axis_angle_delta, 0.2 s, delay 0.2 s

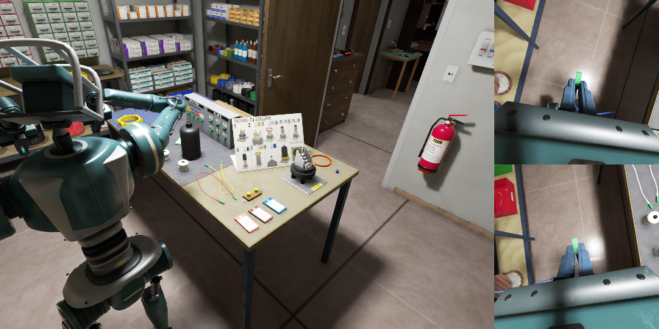R 433 -198 331, 49 1 -87, 0 -100 -1, 8. L 432 62 330, 42 0 -91, 0 -100 0, 8. Base. Camera -768 141 884, 57 -61 -55, -71 -70 3

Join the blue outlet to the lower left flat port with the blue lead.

right position: 0.0 0.0 0.0; gripper: 0.0
left position: 0.0 0.0 0.0; rotation: -0.17 -0.96 -0.22 0.1; gripper: 0.0
base: 8.2 -1.5 -7.0
